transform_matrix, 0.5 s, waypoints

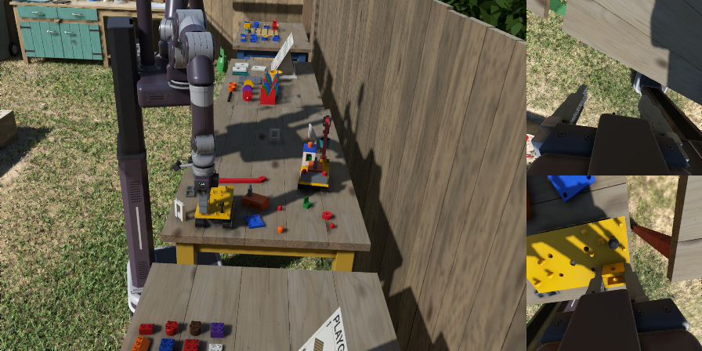R 67 -506 887, 0 1 -100, -28 -96 -1, 36. L 208 514 1071, 0 0 -100, 0 -100 0, 94. Base. Camera -118 -1798 1677, 25 85 -46, 96 -26 4
right matrix: 0.961 -0.277 -0.004 0.067 -0.277 -0.961 0.012 -0.506 -0.007 -0.011 -1.000 0.887; gripper: 0.036
left matrix: 1.000 0.000 -0.001 0.208 0.000 -1.000 -0.001 0.514 -0.001 0.001 -1.000 1.071; gripper: 0.094
base: 0.000 0.000 0.000

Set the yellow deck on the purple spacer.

right matrix: 0.958 -0.287 -0.002 0.067 -0.287 -0.958 0.016 -0.506 -0.006 -0.015 -1.000 0.871; gripper: 0.000
